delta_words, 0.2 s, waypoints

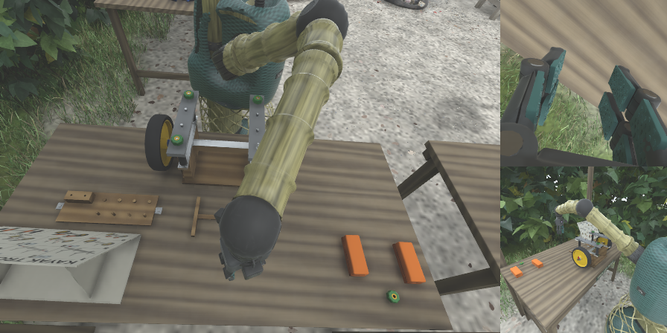R 23 552 125, -1 100 1, 93 0 36, 47. Base. Camera 768, 6 82 57, 100 -8 0

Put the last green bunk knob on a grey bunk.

R right 49 down 60 near 81 ccw 48 tipright 1 B500500500
